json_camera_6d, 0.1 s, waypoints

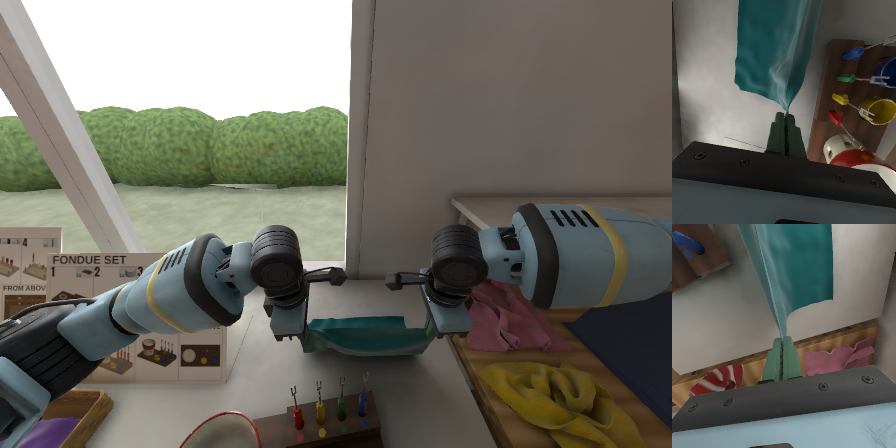R 193 211 453, 8 79 60, -1 -60 80, 2. L -67 212 447, 9 80 60, 2 60 -80, 2. Base. Head 0 29. Camera 575, 0 -88 -48
{"right": {"position": [0.193, 0.211, 0.453], "rotation": [-0.997, 0.069, 0.044, -0.007, -0.604, 0.797], "gripper": 0.002}, "left": {"position": [-0.067, 0.212, 0.447], "rotation": [0.996, -0.086, -0.034, 0.024, 0.597, -0.802], "gripper": 0.002}, "base": [0.000, 0.000, 0.000], "head": [0.001, 0.499]}

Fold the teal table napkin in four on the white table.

{"right": {"position": [0.193, 0.220, 0.458], "rotation": [-0.997, 0.070, 0.044, -0.008, -0.609, 0.793], "gripper": 0.000}, "left": {"position": [-0.067, 0.221, 0.452], "rotation": [0.996, -0.086, -0.034, 0.025, 0.596, -0.803], "gripper": 0.000}, "base": [0.001, -0.001, 0.000], "head": [0.003, 0.500]}
